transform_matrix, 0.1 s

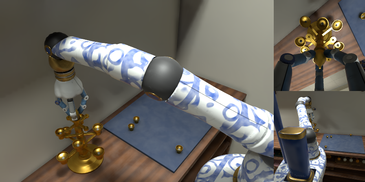R 638 184 241, 0 0 -100, -91 -41 0, 21, tips 0 -18 146, 17 10 146, -16 9 146. Base. Camera 58 525 802, 53 -60 -60, -77 -64 -3
matrix: 0.412 -0.911 0.003 0.638 -0.911 -0.412 -0.004 0.184 0.005 -0.001 -1.000 0.241; gripper: 0.021; thumb: 0.000 -0.018 0.146; index: 0.017 0.010 0.146; middle: -0.016 0.009 0.146
base: 0.000 0.000 0.000

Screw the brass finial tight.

matrix: 0.392 -0.920 0.008 0.638 -0.920 -0.392 -0.005 0.183 0.008 -0.005 -1.000 0.244; gripper: 0.006; thumb: 0.000 -0.010 0.142; index: 0.005 0.004 0.140; middle: -0.004 0.002 0.140
